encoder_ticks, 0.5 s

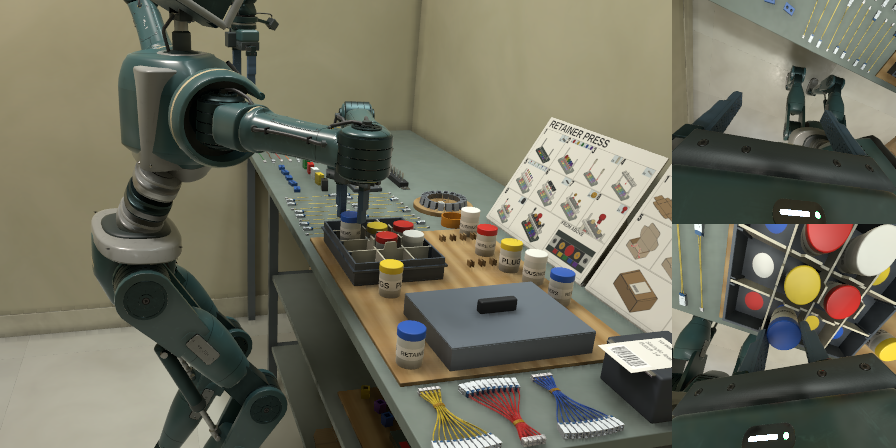R joints 87 63 -88 133 -92 90 45, 329 -219 102, 0 0 -100, 43 -90 0, 43. L joints 13 128 26 131 -36 90 -134, 240 258 325, 0 0 -100, 0 -100 0, 110. Torso joints 342. Base. Camera -271 -1431 566, 40 85 -34, 91 -41 4
3035,2759,1046,3562,1005,3078,2557,43,2193,3507,2345,3541,1636,3074,526,110,342,0,0,2048

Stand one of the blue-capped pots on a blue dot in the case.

2993,2758,1021,3557,947,3044,2556,54,2193,3507,2345,3541,1636,3074,526,110,342,0,0,2048
